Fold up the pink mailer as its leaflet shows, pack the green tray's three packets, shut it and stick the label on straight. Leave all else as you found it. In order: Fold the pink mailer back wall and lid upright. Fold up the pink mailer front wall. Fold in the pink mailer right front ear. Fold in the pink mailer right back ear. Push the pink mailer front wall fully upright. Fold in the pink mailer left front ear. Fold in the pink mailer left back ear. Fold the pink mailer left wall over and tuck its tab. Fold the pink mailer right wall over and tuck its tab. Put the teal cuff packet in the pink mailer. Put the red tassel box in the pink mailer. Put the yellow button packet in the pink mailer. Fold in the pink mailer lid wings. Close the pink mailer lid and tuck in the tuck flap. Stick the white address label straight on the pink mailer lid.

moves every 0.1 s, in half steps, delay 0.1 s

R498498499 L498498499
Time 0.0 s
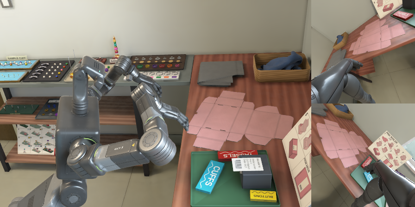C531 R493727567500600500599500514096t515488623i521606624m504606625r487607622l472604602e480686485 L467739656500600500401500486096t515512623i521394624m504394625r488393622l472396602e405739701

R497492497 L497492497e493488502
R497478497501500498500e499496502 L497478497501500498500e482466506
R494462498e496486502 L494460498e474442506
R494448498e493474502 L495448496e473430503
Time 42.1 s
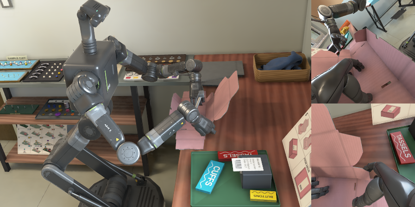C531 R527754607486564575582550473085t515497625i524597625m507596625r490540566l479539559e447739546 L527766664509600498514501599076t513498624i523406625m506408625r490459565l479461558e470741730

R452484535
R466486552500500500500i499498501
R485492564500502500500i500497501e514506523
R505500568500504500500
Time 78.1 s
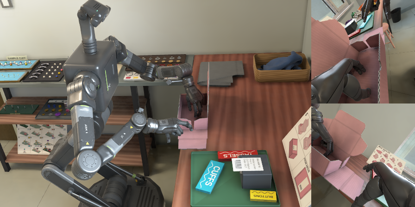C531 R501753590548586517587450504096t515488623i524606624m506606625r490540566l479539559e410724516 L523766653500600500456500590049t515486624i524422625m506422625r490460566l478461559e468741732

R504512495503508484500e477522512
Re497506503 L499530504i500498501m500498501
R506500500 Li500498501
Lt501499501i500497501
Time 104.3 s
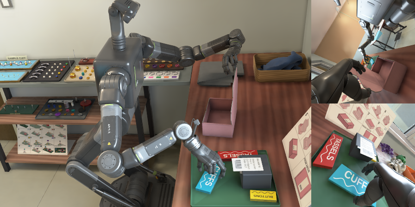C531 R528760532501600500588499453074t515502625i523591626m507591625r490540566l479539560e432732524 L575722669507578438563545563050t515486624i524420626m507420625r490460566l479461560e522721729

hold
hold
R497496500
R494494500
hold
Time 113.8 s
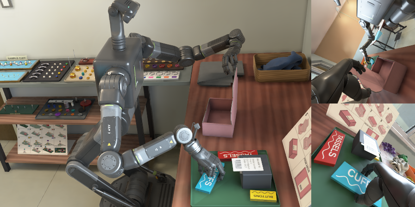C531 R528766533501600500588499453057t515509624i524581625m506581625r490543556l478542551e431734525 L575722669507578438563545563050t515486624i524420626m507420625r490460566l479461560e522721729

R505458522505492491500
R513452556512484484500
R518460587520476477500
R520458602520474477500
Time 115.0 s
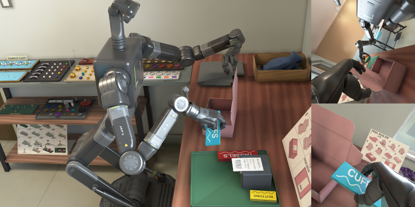C531 R539738582522595524596482480057t515509624i524581625m506581625r490543556l478542551e451742535 L575722669507578438563545563050t515486624i524420626m507420625r490460566l479461560e522721729

R515450605501494498500
R517458607497496500500
R520468609495498503500
R523484612492500506500
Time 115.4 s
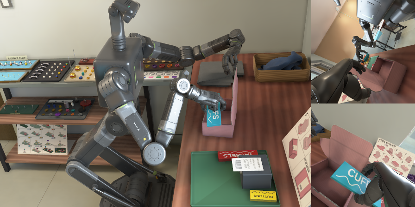C531 R543729603522595524597482484057t515509624i524581625m506581625r490543556l478542551e472743547 L575722670507578438563545563050t515486624i524420626m507420625r490460566l479461560e522721729

R524504610489502509500
R526538596485506514500e562480572
R526568580483510517500e550468540
R525592551483512517500e538464509
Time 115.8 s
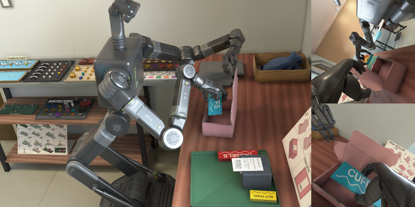C531 R548733624514598515598488482057t516509624i524581625m506581625r490543556l478542551e490739565 L575722670507578438563545563050t515486624i524420626m507420625r490460566l479461560e521721729

R522604530484512515500e523476504
R518600510485510514500e506498508
R512584505491508511500e495510515
R507568501493506508500
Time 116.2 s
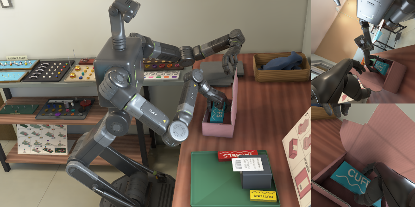C531 R552753630504600503597496476057t516509624i524581625m506581625r490543556l478542551e495735567 L575722670507578438563545563050t515486624i524420626m507420625r490460566l479461560e521721729

R504554498496504505500
R501542498497502503500
R500532497
R498518499
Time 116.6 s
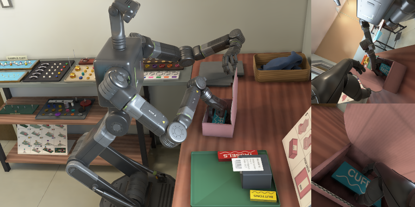C531 R553764630501600500596499473057t516509624i524581625m506581625r490543556l478542551e493738569 L575722670507578438563545563050t515486624i524420626m507420625r490460566l479461560e521721729

Rt499509500i499496500
hold
hold
hold
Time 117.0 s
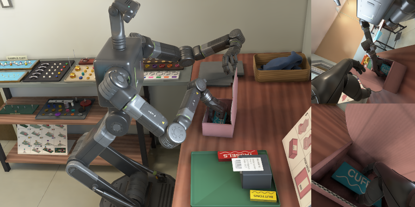C531 R553766630501600500596499473057t515508624i523581625m506581625r490543556l478542551e492739569 L575722670507578438563545563050t515486624i524420626m507420625r490460566l479461560e521721729

hold
R497498497
hold
R497498497
hold
hold
hold
hold
Rt501509500
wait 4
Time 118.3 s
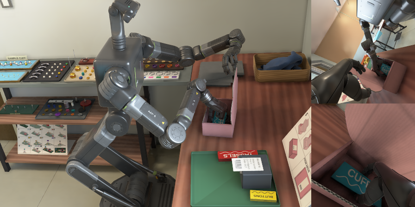C531 R553766629501600500596499473057t515508624i523581625m506581625r490543556l478542551e492739569 L575722670507578438563545563050t515486624i524420626m507420625r490460566l479461560e521721729

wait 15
Ri500497500
Rt500504500i500498500m500498500
R497496497t500499500i499500500m500501500
Ri500501500
Rt500499500i500502500m500502500
Rt500498500i500503500m500502500
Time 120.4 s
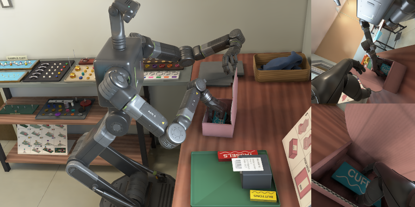C531 R553766629501600500596499473061t515507624i523582625m506582625r490543556l478542551e492739568 L575722670507578438563545563050t515486624i524420626m507420625r490460566l479461560e521721729

Rt500497500i500503500m500503500
Rt500497500i500504500m500504500
Rt500499500m500504500r500500503l500498504
R498498499t500501500i500502500r500499504l500499503
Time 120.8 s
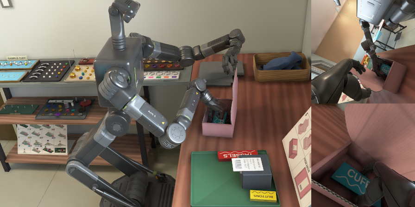C531 R553766629501600500596499473066t515504624i523586625m506585625r490543556l478542551e492739568 L575722670507578438563545563050t515486624i524420626m507420625r490460566l479461560e521721729

Rr500496505l501497504
R498492499r500498505l501499504
R498484499r500500504l501499504
R498468499r500501503
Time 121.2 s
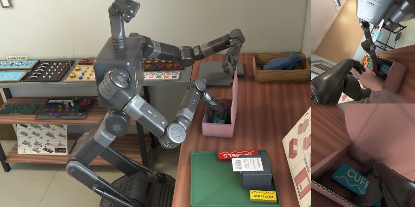C531 R553765629501600500596499473068t515505624i523587625m507588625r490540562l479539557e492739569 L575722670507578438563545563050t515486624i524420626m507420625r490460566l479461560e521721729

R497450497500498500500r500500502
R488426487500484500500l500500501
R475406471500464500500r500499501e510462445
R462400452502446501500e500454418
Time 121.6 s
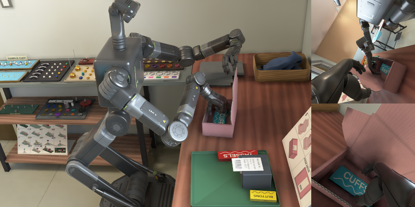C531 R552754628501600500598499480068t515505624i523587625m507588625r490541565l479539559e495736568 L575722670507578437563545563050t515486624i524420626m507420625r490460566l479461560e521721729

R459402441502438504500r500500501
R458414432502434504500
R459428422502432501500
R462456409500432503500
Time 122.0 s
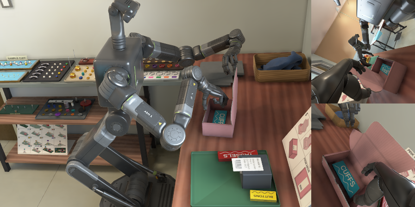C531 R544735616499600501597501523068t515505624i523587625m507588625r490540566l479539559e493727550 L575722670507578438563545563050t515486624i524420626m507420625r490460566l479461560e521721729

R468480396500432503500
R478508391500436500500
R490532392500442497500
R505552396498446496500
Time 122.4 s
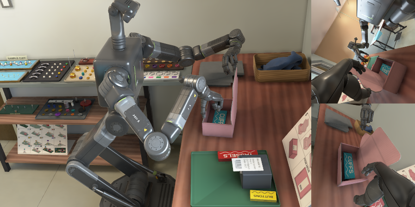C531 R538733596499600500577501564068t515505624i523587625m506588625r490540566l479539559e477721530 L575722670507578438563545563050t515486624i524420626m507420625r490460566l479461560e521721729

R517564401498448496500
R527570407498450493500
R537570414496452489500
R549566421495450488500
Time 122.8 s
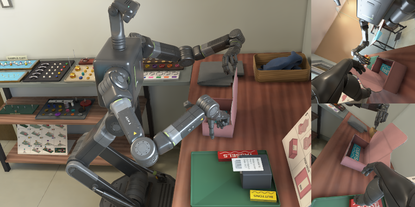C531 R542746576503600499550499587068t515505624i523587625m506588625r490540566l479539559e465720523 L575722670507578438563545563050t515486624i524420626m507420625r490460566l479461560e521721729

R558560429495448488500
R558546442495450488500
R552532455496458489500
R535516472497470492500
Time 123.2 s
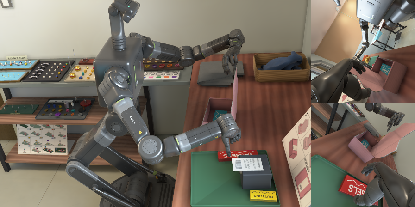C531 R554758562511599499518499598068t515505624i523587625m506588625r490540566l479539559e472722527 L575722669507578438563545563050t515486624i524420626m507420625r490460566l479461560e521721729

R516504487
hold
hold
hold
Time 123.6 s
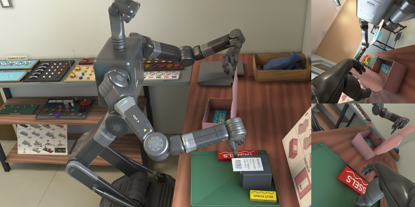C531 R558759560514599499509500600068t515505624i523587625m506588625r490540566l479539559e477721530 L575722670507578438563545563050t515486624i524420626m507420625r490460566l479461560e521721729

hold
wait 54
R499500502t500501500i501499500
R497506500500498500500t500505500i500497500m500497500r500500499l500500499
R497510500t500502500i500498500m500498500r499500500l500501500
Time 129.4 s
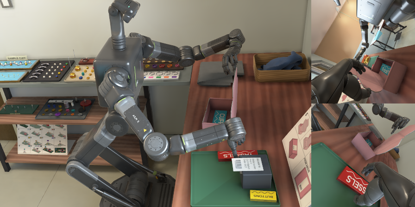C531 R558759560514599499509500600067t515505624i524587625m506588625r490540566l479539559e477721530 L575722669507578438563545563050t515486624i524420626m507420625r490460566l479461560e521721729

R497510500498498499500t500502500i500498500r499500500
R499510502i501500500r500500501l500500501
R499510502m500499500
R498506496
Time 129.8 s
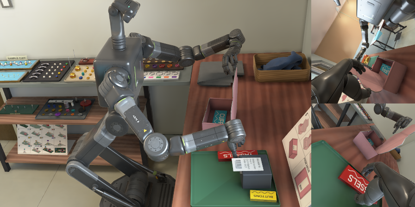C531 R558762560514599499508500600062t515508624i524585625m506586625r490540566l478539560e477721530 L575722669507578438563545563050t515486624i524420626m507420625r490460566l479461560e521721729

R497502492
R496498489i499500500
R496498489
R498498487
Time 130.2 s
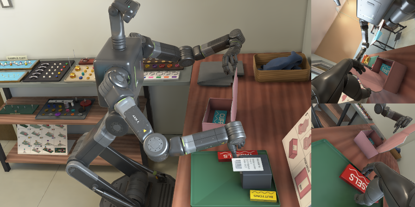C531 R558763558514599499508500600062t515508624i524586625m506585625r490540566l478539560e477722530 L575722670507578438563545563050t515486624i524420626m507420625r490460566l479461560e521721729

R498498487
R498496487
R498496487
R498498487
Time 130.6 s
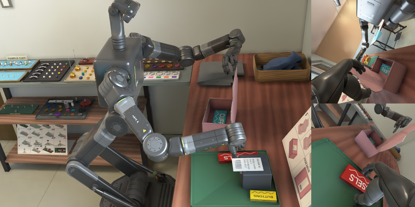C531 R557763555514599499508500600062t515508624i523586625m506585625r490540566l478539560e476721530 L575722670507578438563545563050t515486624i524420626m507420625r490460566l479461560e521721729

R498498487
hold
R499500502
R498504509
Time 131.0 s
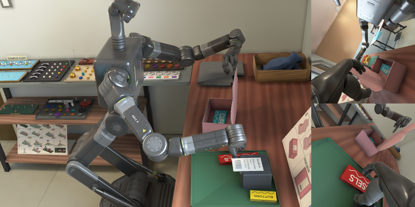C531 R557763553514599499508500600062t515508624i523585625m506585625r490540566l478539560e476721529 L575722669507578438563545563050t515486624i524420626m507420625r490460566l479461560e521721729

R498508509
R499508504
R499510502
R499508502
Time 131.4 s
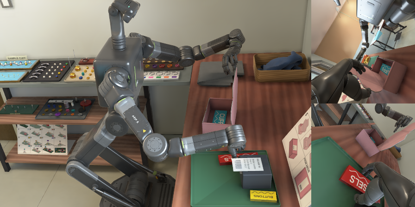C531 R557765555514599499508500600062t515508624i523585625m506585625r490540566l478539560e476722530 L575722669507578438563545563050t515486624i524420626m507420625r490460566l479461560e521721729

R499504502
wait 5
Rt500501500i500498501m500499500
Rt500505500i500494500m500495500
Ri500495500
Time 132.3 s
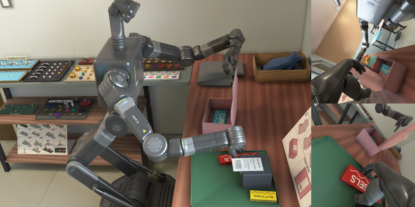C531 R557765555514599499508500600061t515508624i523585625m506585625r490540566l478539560e476722530 L575722670507578438563545563050t515486624i524420626m507420625r490460566l479461560e521721729

Rt500505500m500495500
Rt500504500i500495500m500495500
Rt500504500m500495500
Rt500504500i500495500m500501500
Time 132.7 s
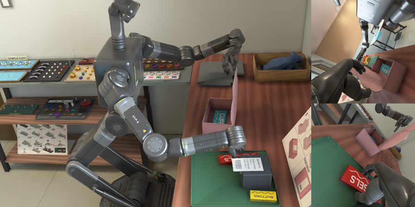C531 R557765555514599499508500600051t515514624i524582625m506579625r490540566l478539560e476722530 L575722670507578438563545563050t515486624i524420626m507420625r490460566l479461560e521721729

Rt500499500i500495500
Ri500495500
Ri500495500
Ri500495500
Ri500495500
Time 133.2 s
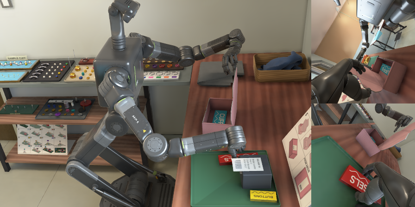C531 R557765555514599499508500600050t515514624i524578626m506580625r490540566l478539560e476722530 L575722670507578438563545563050t515486624i524420626m507420625r490460566l479461560e521721729

Ri500494500
hold
Ri500493500
hold
Ri500492499
Rt500505500i500496499m500498500r500500499l501500499
Rt500510499i499495499m500496499r500500497l501500497
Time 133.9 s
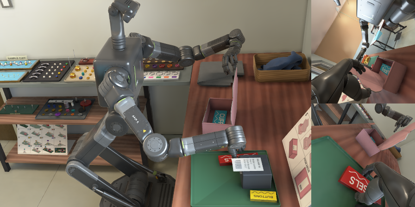C531 R557765555514599499508500600050t515513625i524575626m506580625r490540566l478539560e476722530 L575722670507578438563545563050t515486624i524420626m507420625r490460566l479461560e521721729

Rt501511499i499495499m500496499
Ri499493499m500496499r500500497l501500497
Rr500500497l501501497
Rr500500497
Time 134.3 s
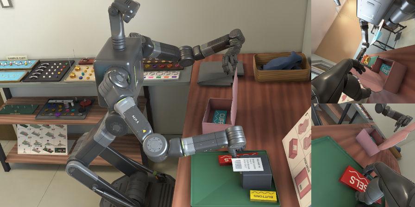C531 R557765555514599499508500600046t515515624i524576626m506577625r490540563l479539556e476722530 L575722670507578438563545563050t515486624i524420626m507420625r490460566l479461560e521721729

Rr500500497l500500498
Rr500500497l500500498
hold
Rr500501497l500501498
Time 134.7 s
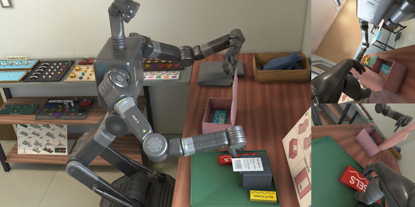C531 R557765555514599499508500600046t515515624i524576626m506577625r490540560l479540554e476722530 L575722670507578438563545563050t515486624i524420626m507420625r490460566l479461560e521721729

hold
hold
Rr499501499l500501499
hold
hold
Rr500502499
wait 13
R492480506499506502500
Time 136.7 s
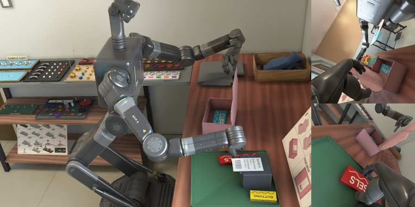C531 R557765555514599499508500600046t515515624i524576626m506577625r490543556l478541551e476722530 L575722670507578438563545563050t515486624i524420626m507420625r490460566l479461560e521721729

R482460518499514504500
R458450546499530507500
R436456574499544510500
R429462592501552511500
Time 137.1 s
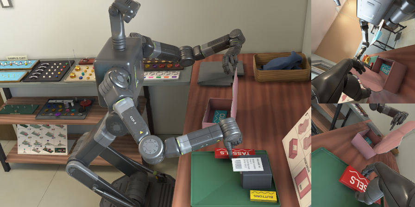C531 R552759561510599496522501598046t515515624i524575626m506577625r490543556l478541551e472722527 L575722669507578438563545563050t515486624i524420626m507420625r490460566l479461560e521721729

R436458598501554511500
R448454600501550511500
R457452603501548511500
R465450605501546511500
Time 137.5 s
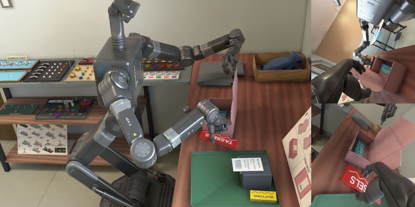C531 R540751580501600494555505584046t515515624i524575626m506577625r490543556l478541551e464722524 L575722670507578438563545563050t515486624i524420626m507420625r490460566l479461560e521721729

R475446608502544510500
R485446609502542507500
R497448611499544504500
R510456611497544503500
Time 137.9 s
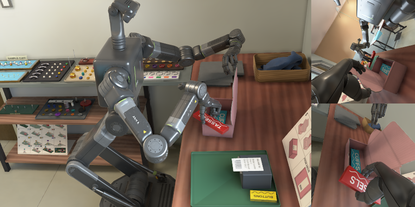C531 R535741602493600495577508564046t515515624i524575626m506577625r490543556l478541551e475724531 L575722670507578438563545563050t515486624i524420626m507420625r490460566l479461560e521721729

R521462613496548502500
R535482609494554498500
R546504600492560493500
R550538577489564491500e554490599
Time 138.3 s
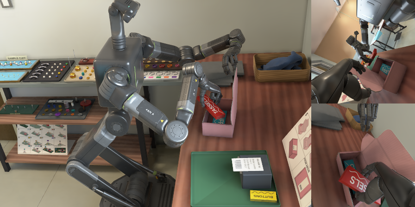C531 R541735624492599494594510533046t515515624i524575626m506577625r490543556l478541551e496724552 L575722670507578438563545563050t515486624i524420626m507420625r490460566l479461560e521721729

R549564550488564490500e542478568
R544582525488562490500e532470543
R534584506491554489500e520484535
R523574498494542492500e506504529
